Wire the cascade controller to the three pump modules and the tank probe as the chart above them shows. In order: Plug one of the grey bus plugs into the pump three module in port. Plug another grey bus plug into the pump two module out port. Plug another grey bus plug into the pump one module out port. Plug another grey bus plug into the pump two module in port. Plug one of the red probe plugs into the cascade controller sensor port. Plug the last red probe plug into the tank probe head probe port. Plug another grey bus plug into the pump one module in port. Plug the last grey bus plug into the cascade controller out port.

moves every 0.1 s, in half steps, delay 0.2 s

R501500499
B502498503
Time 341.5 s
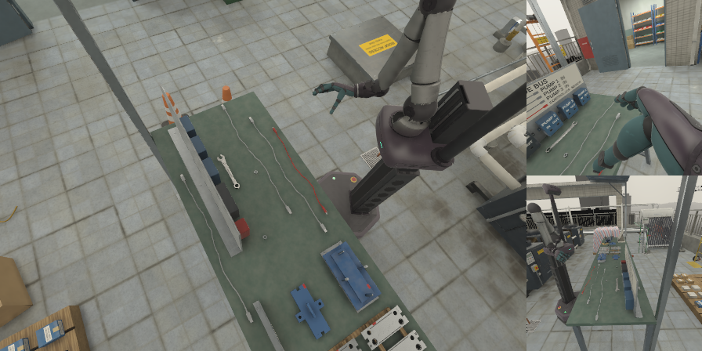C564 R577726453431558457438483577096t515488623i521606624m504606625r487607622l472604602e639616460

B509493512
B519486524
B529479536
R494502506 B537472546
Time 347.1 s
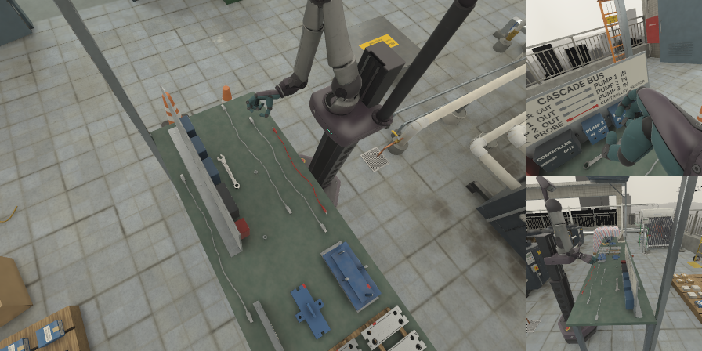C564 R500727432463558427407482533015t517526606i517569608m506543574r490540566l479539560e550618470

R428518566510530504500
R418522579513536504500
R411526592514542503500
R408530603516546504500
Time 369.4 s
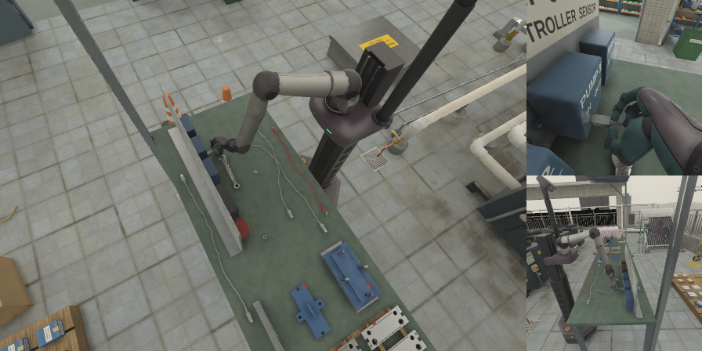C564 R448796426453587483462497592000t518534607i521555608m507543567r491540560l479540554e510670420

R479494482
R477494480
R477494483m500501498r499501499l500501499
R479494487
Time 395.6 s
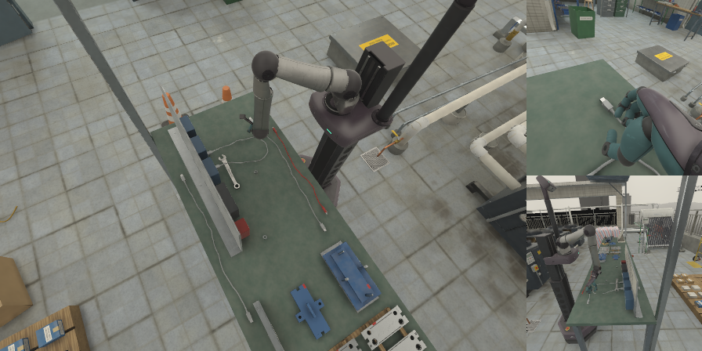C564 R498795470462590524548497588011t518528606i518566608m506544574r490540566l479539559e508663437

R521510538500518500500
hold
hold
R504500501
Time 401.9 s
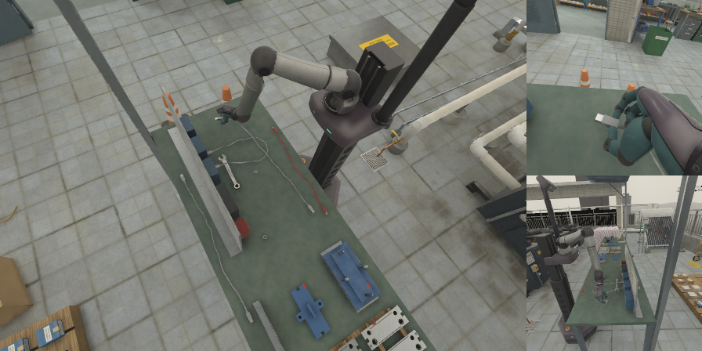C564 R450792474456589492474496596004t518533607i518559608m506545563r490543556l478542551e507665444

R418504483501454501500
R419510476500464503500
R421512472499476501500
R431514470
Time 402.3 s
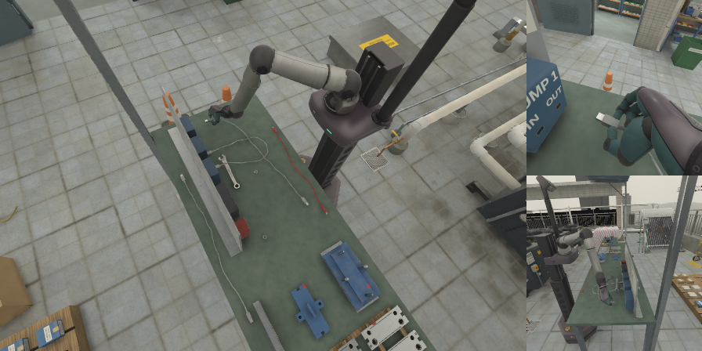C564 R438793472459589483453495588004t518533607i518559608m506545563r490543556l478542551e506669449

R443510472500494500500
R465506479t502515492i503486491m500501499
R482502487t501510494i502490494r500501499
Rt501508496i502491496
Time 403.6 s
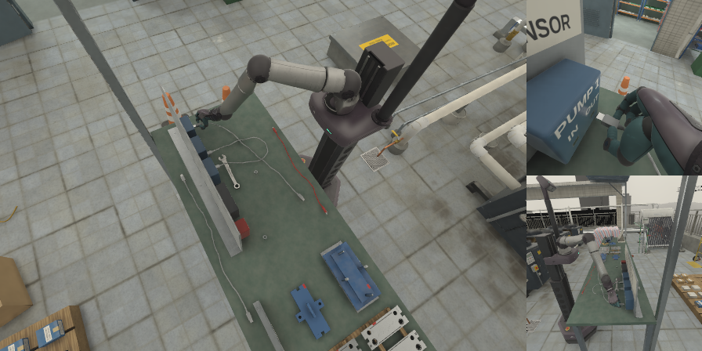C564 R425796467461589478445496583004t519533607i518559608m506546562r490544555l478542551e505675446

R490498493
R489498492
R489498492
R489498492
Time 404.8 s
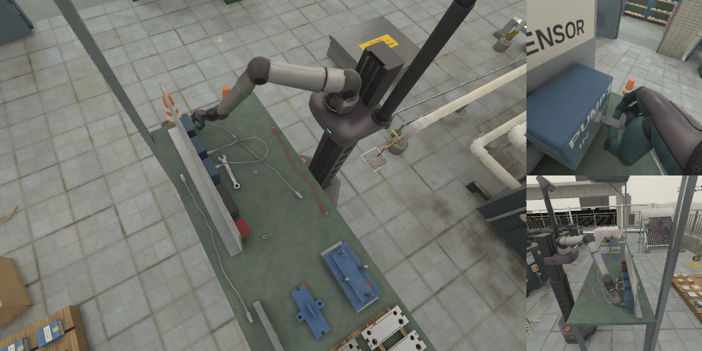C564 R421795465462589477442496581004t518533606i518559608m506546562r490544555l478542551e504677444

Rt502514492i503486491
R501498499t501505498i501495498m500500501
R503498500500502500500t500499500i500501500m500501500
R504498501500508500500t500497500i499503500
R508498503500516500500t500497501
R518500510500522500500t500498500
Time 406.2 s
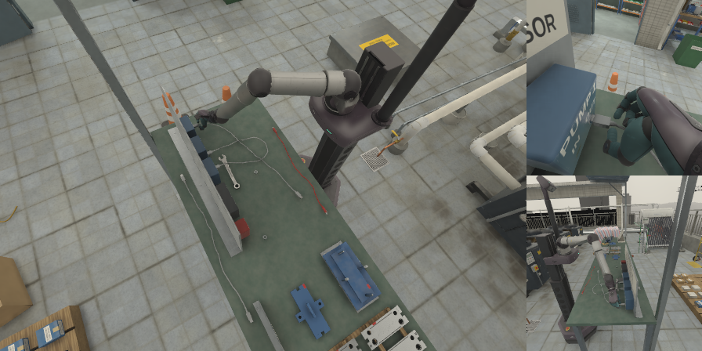C564 R425796467458589485461497592008t518531607i518563608m506544572r490541562l478540556e505679431

Rt500503500i501494500m500500501l501499502
Rt500497500i500494500
Rt500497499i500495499
Rt500500499i500499499
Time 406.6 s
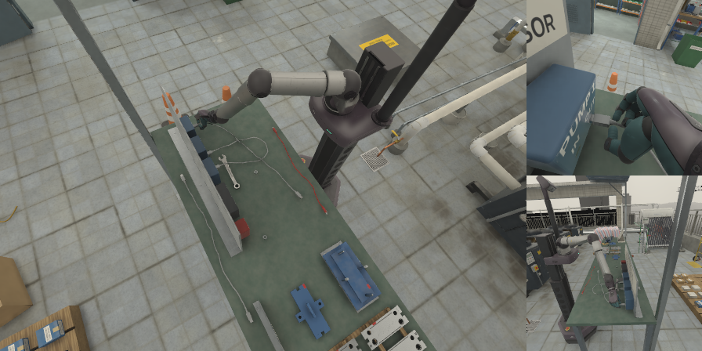C564 R425796467458589485461497592002t517532607i519556609m506543574r490540566l479539560e505679431

Rt501506497i501496497m500500498r500501499l500500498
R501498499t501510496i501493496m500500497r500500497
Rt500504501i500497501m500500501r500500501l500500501
Rt500501500i500499500m500500502r500500501l500500501
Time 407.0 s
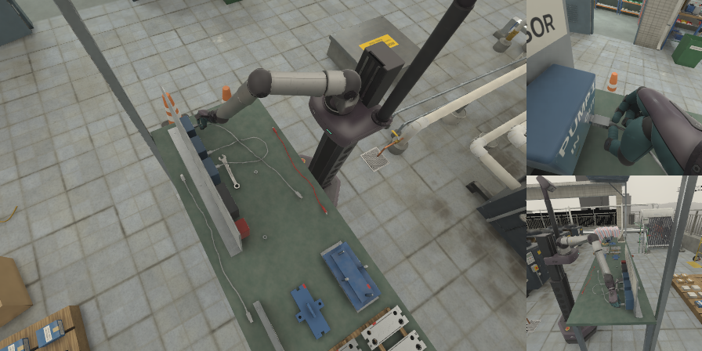C564 R425796467458589485461497592000t518535605i519553607m506543572r490540564l479539558e505679431

Rt501506498i501495498m500500499r500501499l500501499
Rt501510495i502491495m500500497r500500497l501500497
Ri502491495m500500497r500500497l501501497
Rm500500497r500500497l501501498
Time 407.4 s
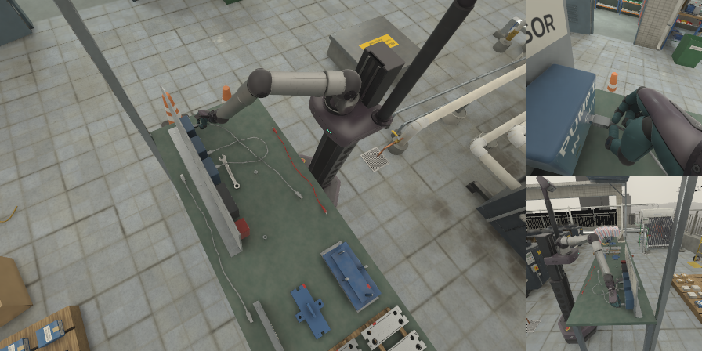C564 R425796467458589485461497592000t517536606i520553608m507543572r490541563l479539557e505679431

R499498499i500490494m500500497r500500497l500500498
R496496496m500500497r500500497l500500498
R492496492m500500497r500500497l500500498
R489494486
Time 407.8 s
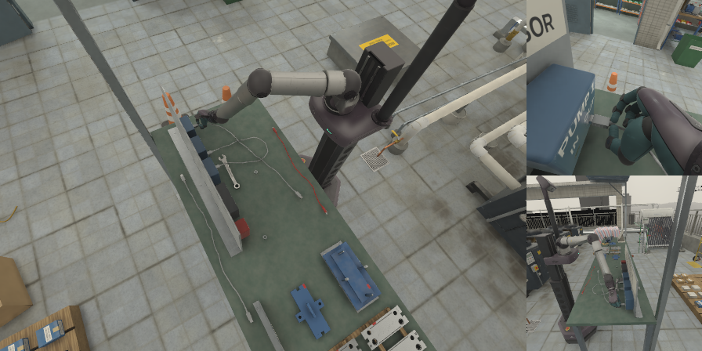C564 R425796467458590485461497592000t517536606i521553609m507543568r490540560l479540554e505679431

R484494482t502510495m500500497r500501498l500501498
R482492479
R479492476
R482494482m500501499r499501499l500501499
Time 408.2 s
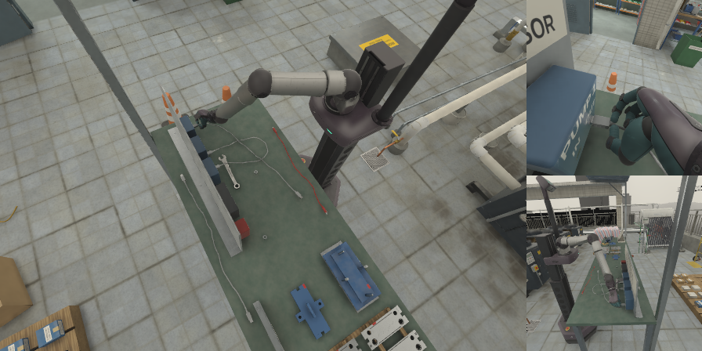C564 R424796467458590486462497592000t517536606i521553608m507543565r491541557l478541552e505680431

R480494483
R480492483
Rm500501499r500501499
R489494489
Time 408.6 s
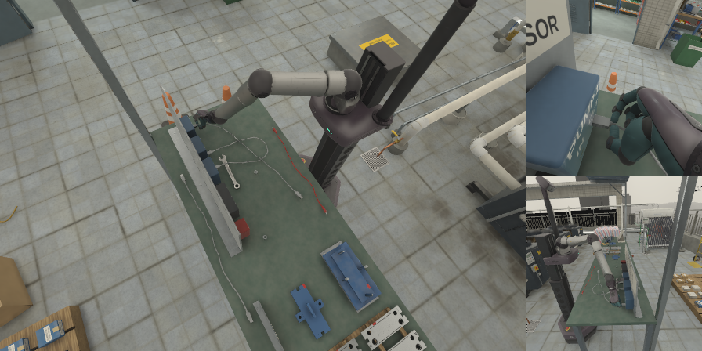C564 R423796467458590486462497592000t516536606i521553608m507544563r490542557l478542551e505680431

R497494494
R503496497e503498486
R507496501e503498486
hold
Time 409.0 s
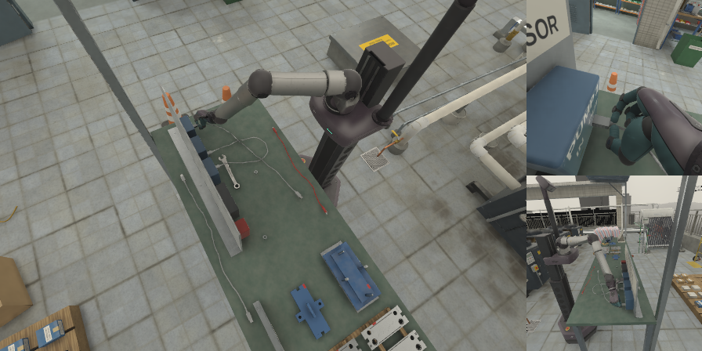C564 R424796467458590486461497592000t516536606i521553608m507545563r490542556l478542551e505680430

R507498499
hold
hold
hold
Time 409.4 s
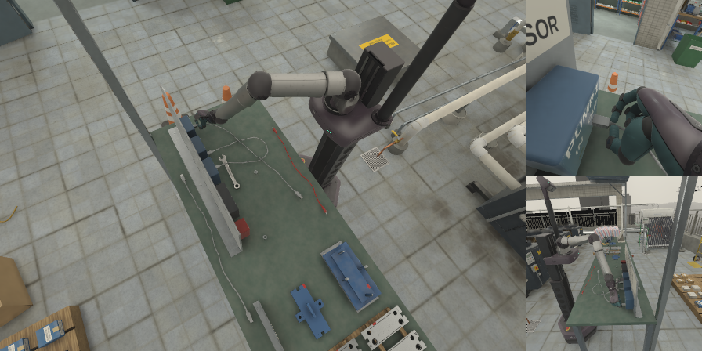C564 R424796466458589485461497592000t517537606i522553609m507545563r490542556l478542551e505680429

R504498501
hold
Rr500501500
Rt501506496i499494495m500499503r500500502l501499501
R504496501t501498500i498503498m500499506r500498506l501497503
Rt500493501i497510499m500498508r500498505l501498507
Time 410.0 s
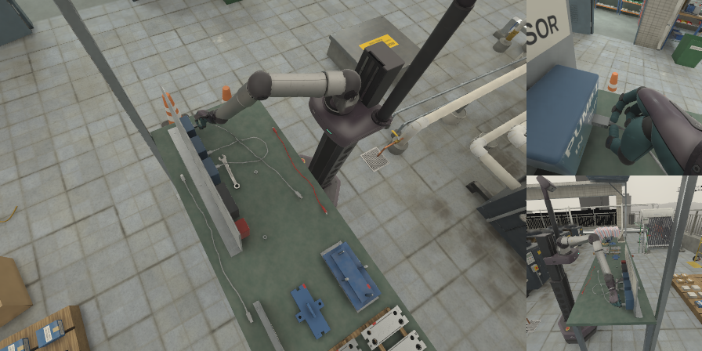C564 R424796467458590485461497592000t517537606i521553609m507545563r490543556l478542551e506680429

Rt500492502i498512500m500499508r500498507
Rt500494501i498509501m500500506l500500504
Rt500498499i499503500
Rr500500502l500500501
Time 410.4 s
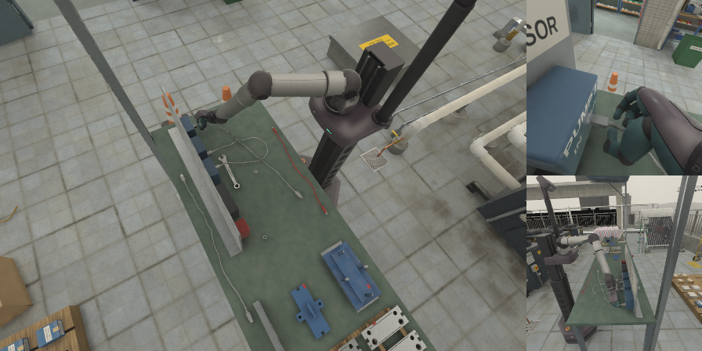C564 R424795467458589485461497592009t518529608i518565608m507543573r490540564l479539558e506679429

R504496501l500500501
R508486506
R514472508500498500500
R523464514500490500500
R527460516500480500500
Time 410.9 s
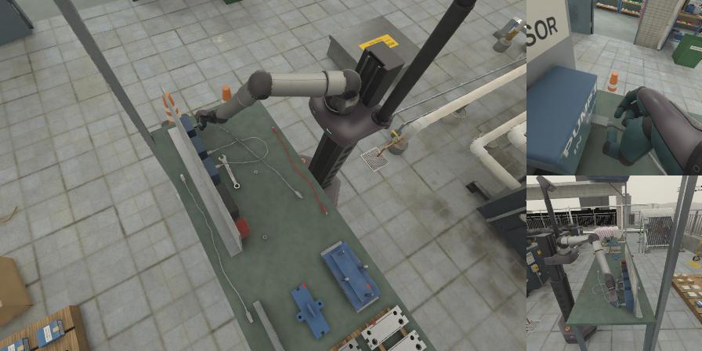C564 R425795467458589485461497592010t518529606i518565608m507543574r490540566l479539560e506678429

R544464507500468500500
R562470486499458501500
R582478458499452501500
R599484432499450501500
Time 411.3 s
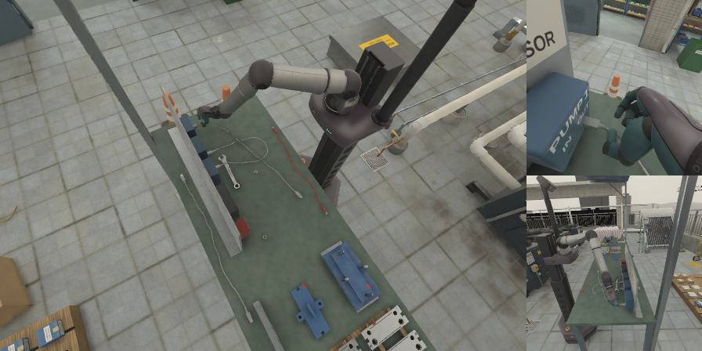C564 R431789469461590480449496586010t518529606i518565608m507543574r490540566l479539560e507667442

R607490415499448501500
R615494408499450501500
R616496409499450501500
R617498411499450501500
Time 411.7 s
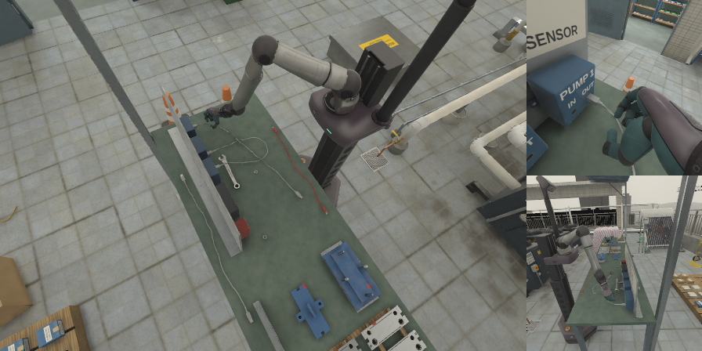C564 R444787459466590472431496572010t518529606i518565608m507543574r490540566l479539560e510659456

R619500412499450499500
R617500411499450499500
R617500411499452499500
R617502411500452500500
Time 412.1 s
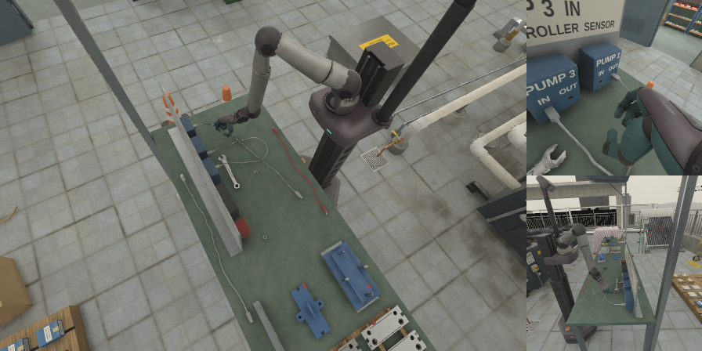C564 R462787445474590464414496552010t518529606i518565608m507543574r490540566l479539560e512657460

R617504414500452500500
R617506414500450500500
R615508417499450499500
R612508417497448500500
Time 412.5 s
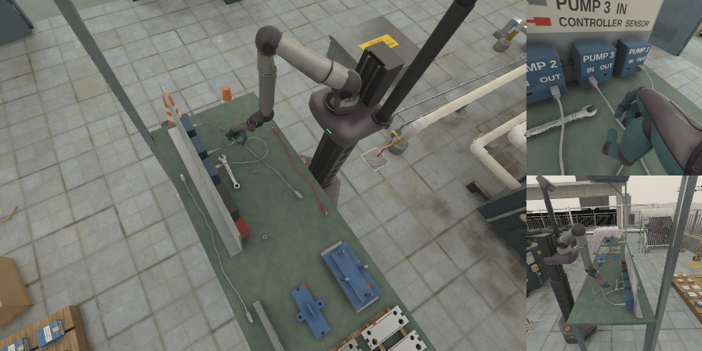C564 R481788431485590459404496528010t518529606i518565608m507543574r490540566l479539560e511658458

R609510419497448500500
R606510419500448500500
R605512421500448500500
R605512421500448500500
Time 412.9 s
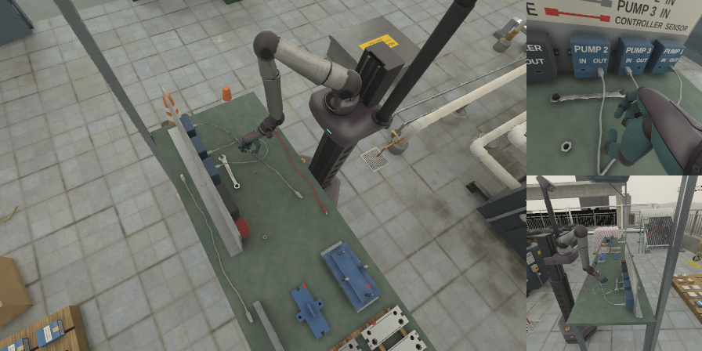C564 R500790416498590456400496497010t518529606i518565608m507543574r490540566l479539560e509662455

R606514422500448500500
R606514422499448499500
R606516422499448499500
R605516421500448500500
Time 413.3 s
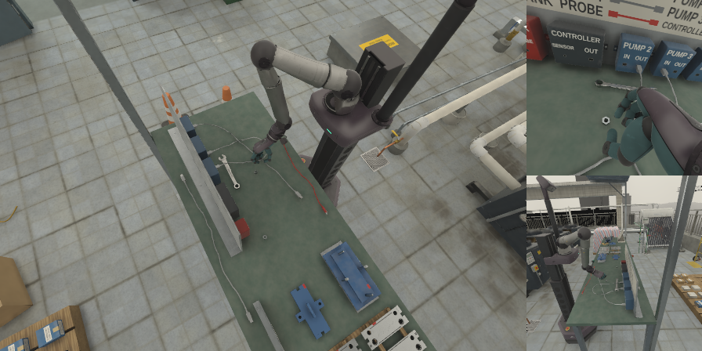C564 R514791405509590457404496473010t518529606i518565608m507543574r490540566l479539560e507666447

R605516421500448500500
R605516421500448500500
R605516424500448500500
R602516426500450500500
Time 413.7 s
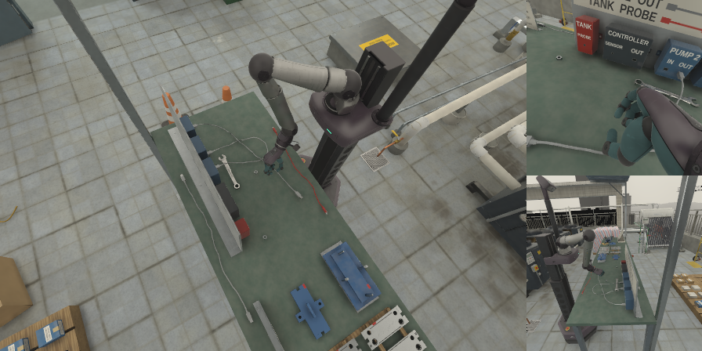C564 R531794392520590461415497448010t518529606i518565608m507543574r490540566l479539560e506672436

R586514436500458500500
R568510449500468500500
R544506467500478500500
R525502483
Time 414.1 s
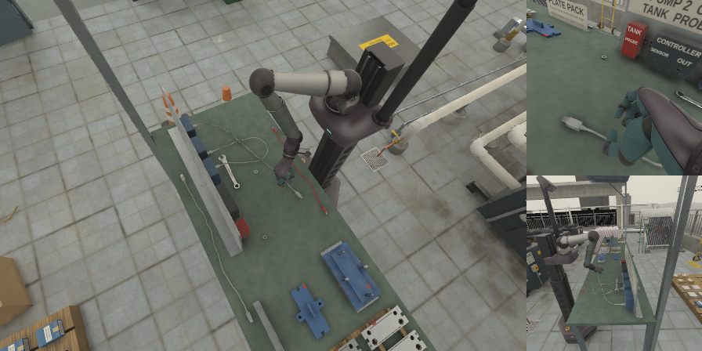C564 R546797381529590468431497428010t518529606i518565608m507543574r490540566l479539560e507676424

hold
hold
hold
R503502500
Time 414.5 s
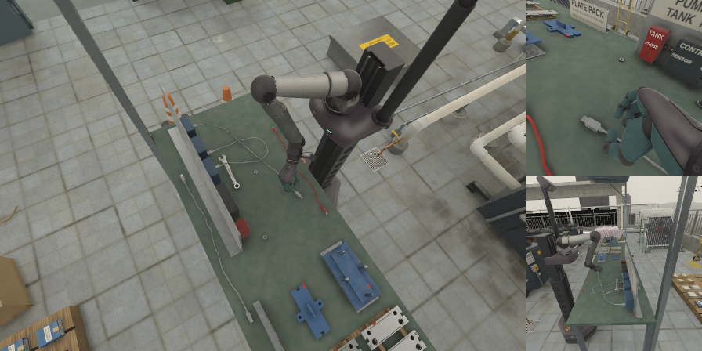C564 R550797378532590470436497423010t518529606i518565608m507543574r490540566l479539560e508676421

R514510492
R525520483499500499500
R533530476
R531538475
R524542482
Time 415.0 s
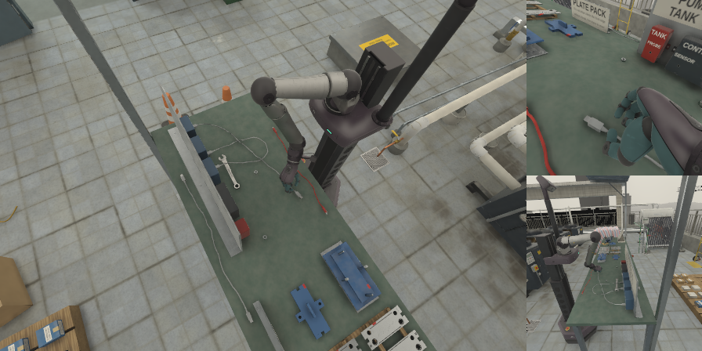C564 R552799376532590470436497423010t518529606i518565608m507543574r490540566l479539560e508680418

R516540490
R507528496
hold
hold
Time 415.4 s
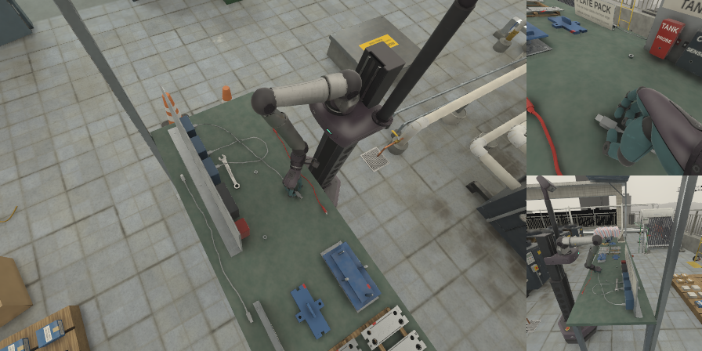C564 R556805373532590470436497423010t518529606i518565608m507543574r490540566l479539560e509688415

hold
Rt500505500i501495500
hold
Ri500495500
Rt500499500i499500500
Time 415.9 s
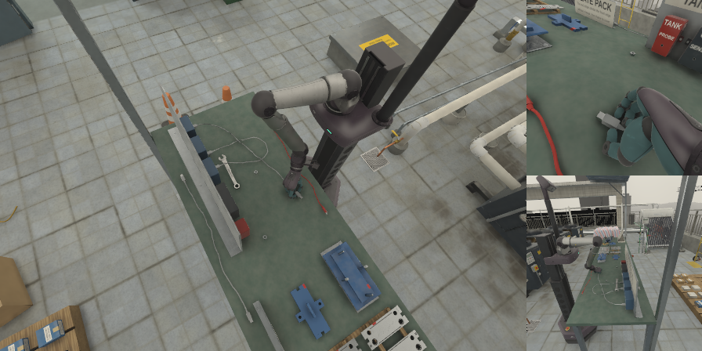C564 R556807373532590470436497423006t518531606i518562608m507543574r490540566l479539560e509688415

Rt500504498i501494497m500500498r500501498l500500499
Rt501511494i503487492m500500497r500500497l501500497
Rt501514493i503486492m500500497r500500497
R500492503t500509496i501490495m500500497r500500497l501501497
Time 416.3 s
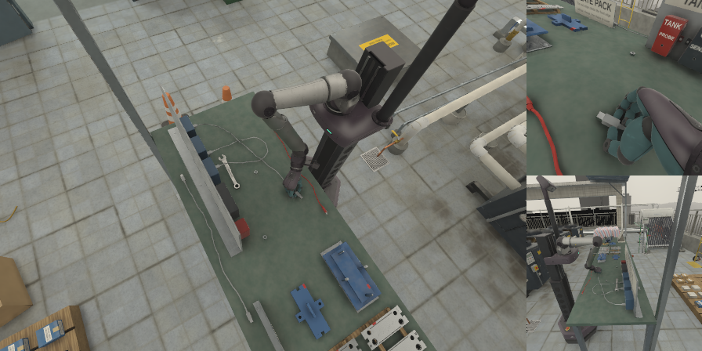C564 R556807373532590470436497423003t518533605i519560607m507543573r490540565l479539558e509688415

R500482503t500505498i499494497m500500497r500500497
R500468503m500500497r500500497l500500498
R503458503t501506497m500500497r500500497l500500498
R501464501t501508497i502491496m500500497l500500498
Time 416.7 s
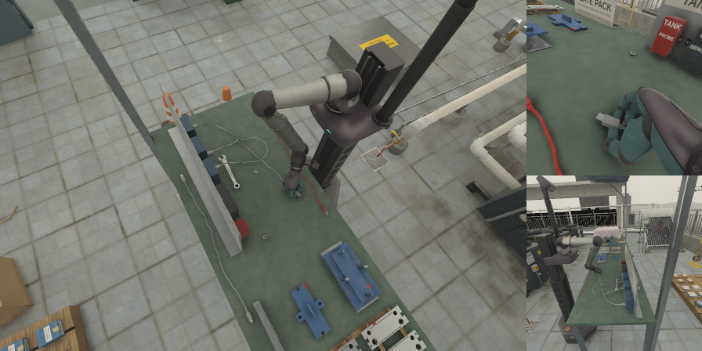C564 R556805373532590470436497423003t518533606i518560608m507543569r490540561l479540555e509686415

Rm500500497r500501497l500501498
R501488501
Rm500501497l500501498
Rr499501499
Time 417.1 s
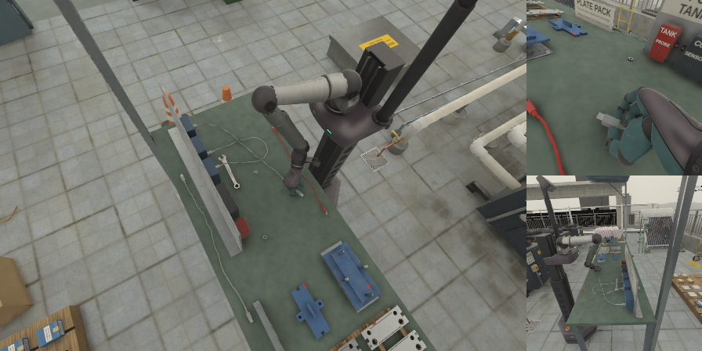C564 R556801373532590470436497423003t518533606i519560608m507543565r490541558l479541553e509682415

hold
R499498501
R486490506500506500500r500501499l500501499
R470478513500514500500
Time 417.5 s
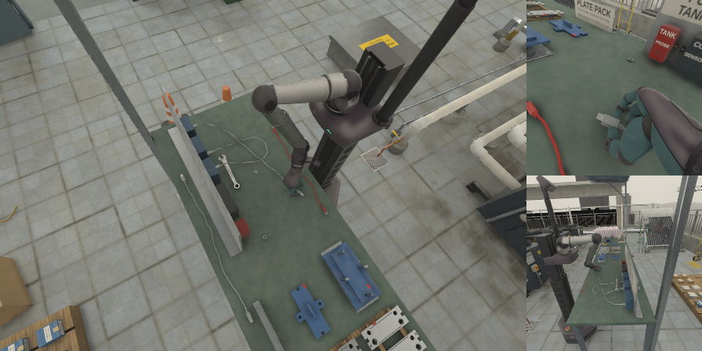C564 R556800373532590470436497423003t518533606i519560608m507544563r490542557l478541551e509682416

R445466521500528500500
R426458528500538500500
R418460531500546500500
R418466531500548500500
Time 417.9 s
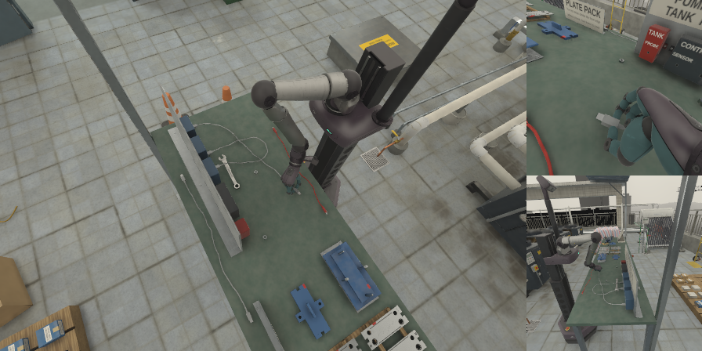C564 R549796375529590466428497431003t518533606i519560608m507544563r490542556l478542551e508677420

R425476530500550500500
R429484528500550500500
R431490527500552500500
R432494525500552500500
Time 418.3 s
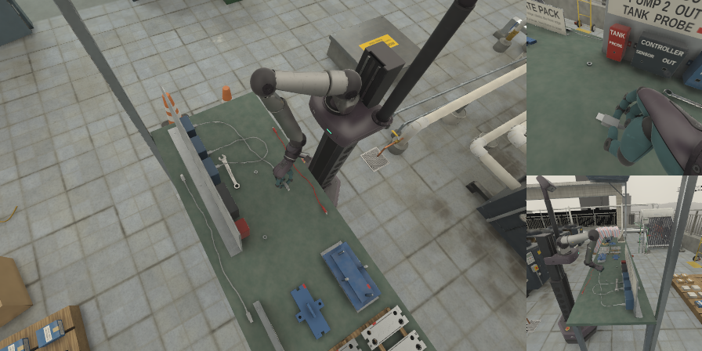C564 R536792380519590460412497452003t518533606i519560608m507544563r490542556l478542551e507672427

R432498525500552500500
R432500525501550501500
R432502525501550501500
R432500525500550500500
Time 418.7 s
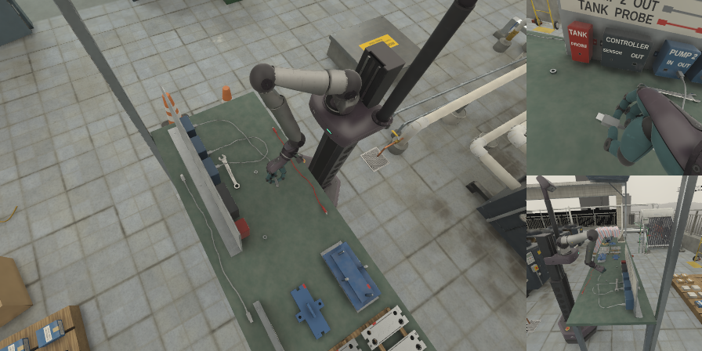C564 R525791383508590456403498478003t518533606i519560608m507544563r490542556l478542551e507671430

R432500525500552500500
R432500525500552500500
R432502525500552500500
R432502525500552500500
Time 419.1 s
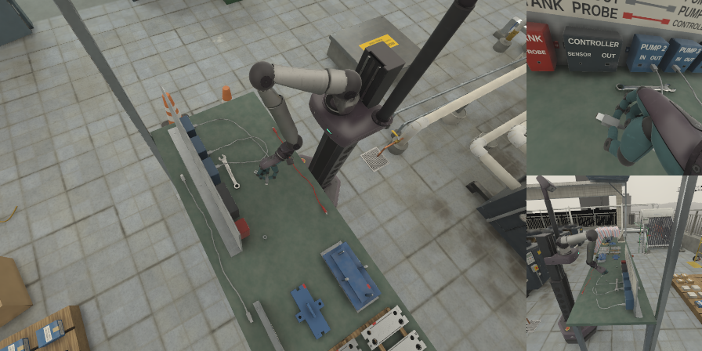C564 R512792388494590456400498508003t518533606i519560608m507544563r490542556l478542551e507671433

R432502525500552500500
R432500525501550499500
R432500523501550499500
R431500524500550500500
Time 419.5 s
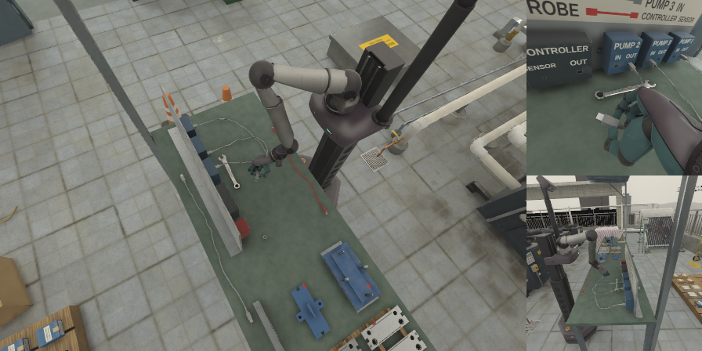C564 R502792391484590459405498532003t518533606i519560608m507544563r490542556l478542551e506671434

R431500524501552501500
R431502524501552501500e497508503
R432502523500552500500e497510506
R434502521500550500500e496512507
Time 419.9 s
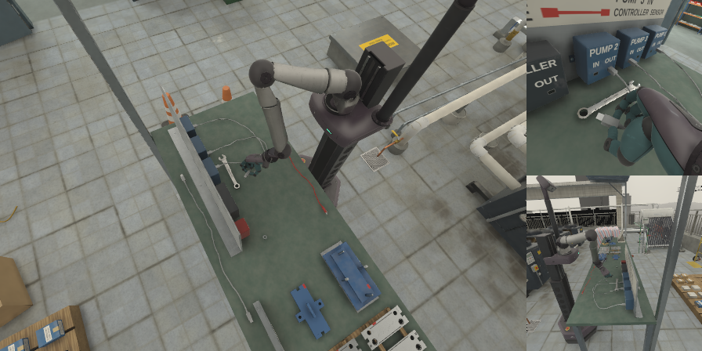C564 R490792395472590466420498559003t518533606i519560608m507544563r490542556l478542551e506671434

R432502517500550500500
R432504511501548499500
R428508501501540499500
R426510492500528500500
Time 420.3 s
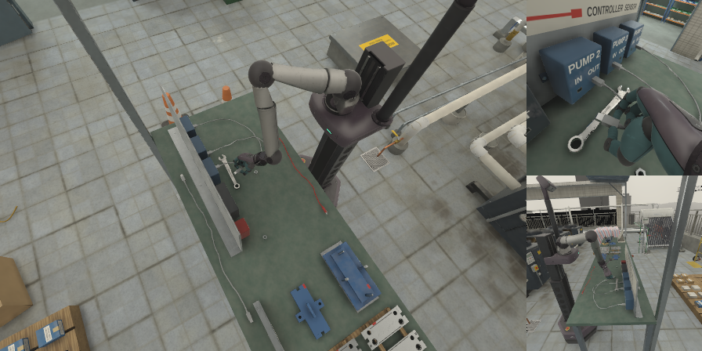C564 R480793398465590474436498577003t518533606i519560608m507544563r490542556l478542551e506673435

R434512484
R443512483
R463508486
hold
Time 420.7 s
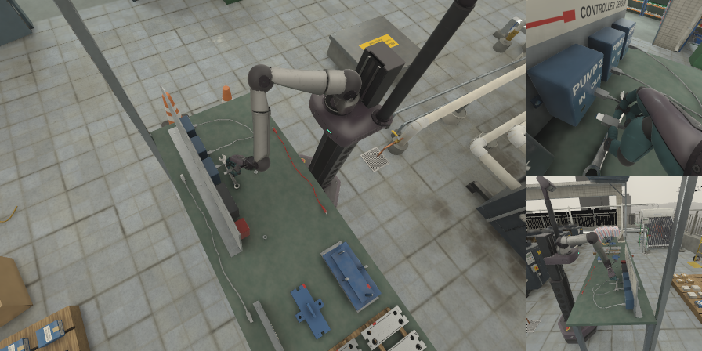C564 R468795396463590478445498584003t518533606i519560608m507544563r490542556l478542551e505677433

hold
hold
hold
R499498501499502499500
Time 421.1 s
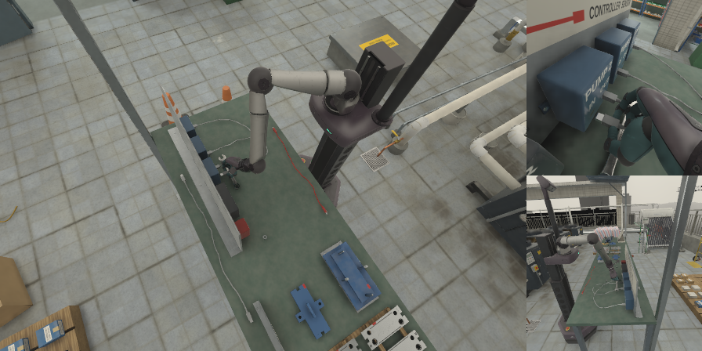C564 R466796395463590478446498584003t518533606i519560608m507544563r490542556l478542551e505678432

R496498501
R493498501497502497500
R490498499
R489498497
R489498494
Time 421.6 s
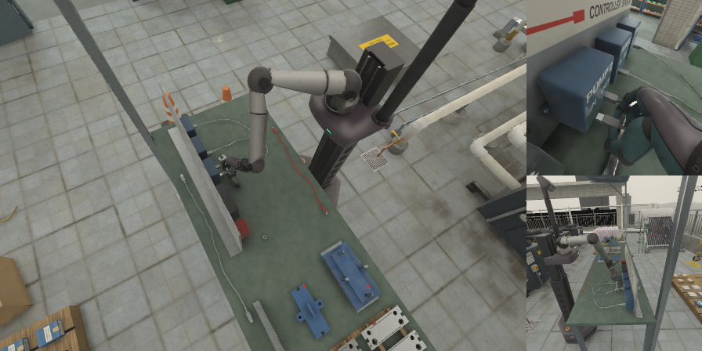C564 R465796395464590478446499584003t518533606i519560608m507544563r490542556l478542551e505678433

R487498493
R487498493t502508496i501491495m500501500r500501500
R487498493
R486498492t502509496i501490495
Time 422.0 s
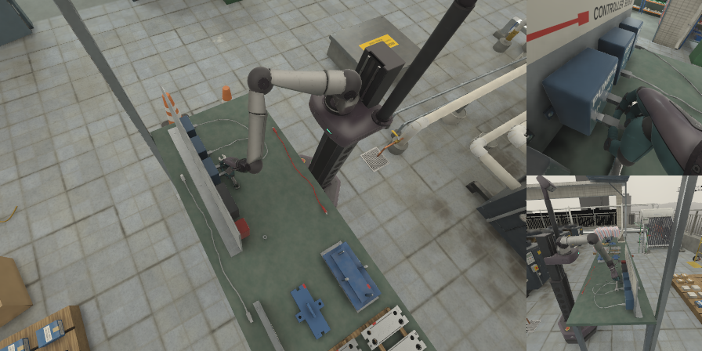C564 R463796394464590477446500584004t518533606i518560608m507545563r490543556l478542551e505678433

Rt502511495i502489494
Rt502513493i503487492
Rt502515492i503485491
R497498497500500500500t502517491i503484490
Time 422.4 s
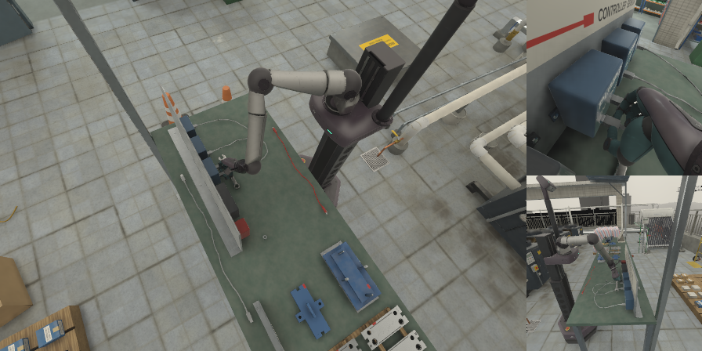C564 R462796393464590478447499585004t519534606i521560608m507545563r490543556l478542551e505678432

R499498496t502518490i501482488
hold
Rt503519489
hold
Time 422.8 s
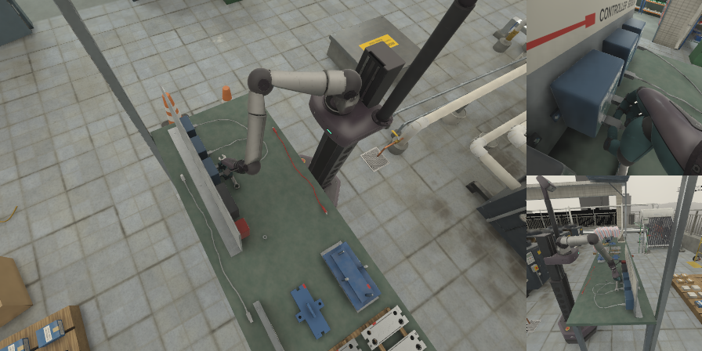C564 R462796393464591478447499585004t519533606i518559608m507545563r490543556l478542551e505678432

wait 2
R501498501t502517491i503484490
R501498501500502500500t501508496i502492496
R503498503500506500500t500499500i499500500
R506498503501512501500t500497500i499502500
